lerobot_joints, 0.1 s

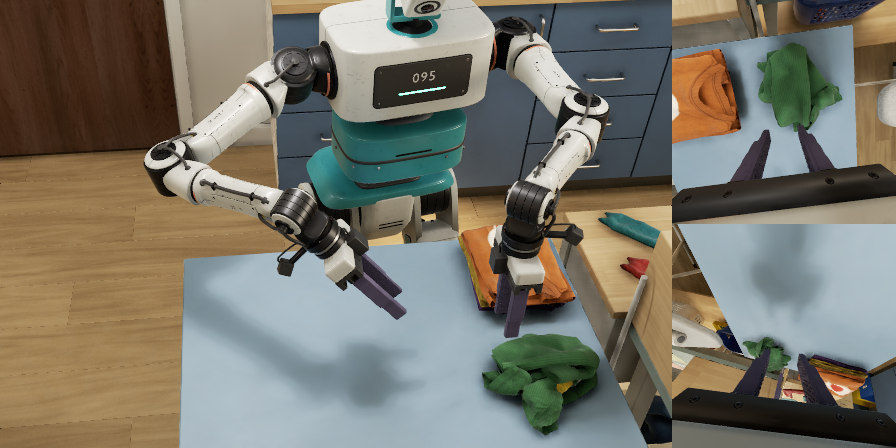R joints 59 62 -54 106 100 -63 -44, 507 -177 967, 28 63 -73, -96 24 -16, 50. L joints 92 2 -87 52 88 -91 -50, 581 9 940, 5 -1 -100, 98 -18 6, 50. Torso joints 346. Base. Camera 1442 -594 2037, -71 23 -66, 30 96 2
{"right_j1.pos": 59.4, "right_j2.pos": 62.3, "right_j3.pos": -54.3, "right_j4.pos": 106.4, "right_j5.pos": 99.8, "right_j6.pos": -63.0, "right_j7.pos": -44.1, "right_grip.pos": 39, "left_j1.pos": 91.9, "left_j2.pos": 1.6, "left_j3.pos": -87.3, "left_j4.pos": 51.9, "left_j5.pos": 87.7, "left_j6.pos": -90.9, "left_j7.pos": -50.1, "left_grip.pos": 39, "t1.pos": 345.6, "forward.pos": 0.0, "left.pos": 0.0, "turn_left.pos": 0.0}

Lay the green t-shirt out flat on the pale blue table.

{"right_j1.pos": 59.5, "right_j2.pos": 62.2, "right_j3.pos": -54.4, "right_j4.pos": 106.3, "right_j5.pos": 99.8, "right_j6.pos": -63.1, "right_j7.pos": -44.0, "right_grip.pos": 39, "left_j1.pos": 90.4, "left_j2.pos": 1.3, "left_j3.pos": -87.6, "left_j4.pos": 50.9, "left_j5.pos": 87.1, "left_j6.pos": -90.0, "left_j7.pos": -50.8, "left_grip.pos": 39, "t1.pos": 345.5, "forward.pos": 0.0, "left.pos": 0.0, "turn_left.pos": 0.0}
